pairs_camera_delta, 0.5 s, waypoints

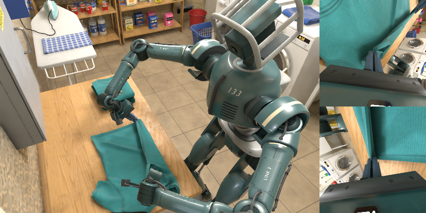R -128 64 1242, 55 43 72, -73 66 16, 3. L -34 294 962, 1 13 99, 41 -90 11, 2. Base. Camera 928, 0 -74 -68

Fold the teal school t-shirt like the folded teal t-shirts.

R: position x=-7 y=+7 z=+2 rotation rx=+0.9 ry=+1.2 rz=-1.8 grip=-2 | L: position x=-14 y=+21 z=+10 rotation rx=+0.4 ry=+1.7 rz=-10.3 grip=-1 | base forward=+0 left=+0 turn_left=+0.0
